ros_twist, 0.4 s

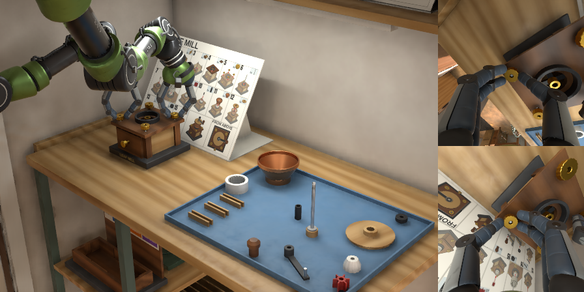R 607 65 124, -13 9 -99, -78 61 16, 21, tips 0 -20 145, 12 18 146, -12 17 146. L 497 176 124, -13 9 -99, 78 -61 -16, 18, tips 0 20 144, 12 -15 146, -12 -15 145. Base. Camera -571 -1283 880, 64 63 -44, 70 -72 -3

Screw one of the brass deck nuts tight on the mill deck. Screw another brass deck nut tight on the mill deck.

right_twist: {linear: {x: -0.002, y: -0.002, z: 0.000}, angular: {x: 0.00, y: -0.01, z: -0.85}}
right_gripper: {position: 0.001}
right_thumb: {thumb_x: 0.000, thumb_y: 0.023, thumb_z: -0.010}
right_index: {index_x: 0.000, index_y: -0.022, index_z: -0.006}
right_middle: {middle_x: 0.000, middle_y: -0.016, middle_z: -0.007}
left_twist: {linear: {x: -0.001, y: 0.000, z: -0.001}, angular: {x: 0.01, y: 0.01, z: -0.85}}
left_gripper: {position: 0.000}
left_thumb: {thumb_x: 0.000, thumb_y: -0.010, thumb_z: -0.004}
left_index: {index_x: 0.000, index_y: 0.008, index_z: -0.002}
left_middle: {middle_x: 0.000, middle_y: 0.009, middle_z: -0.003}
cmd_vel: {linear: {x: 0.000, y: 0.000}, angular: {z: 0.000}}
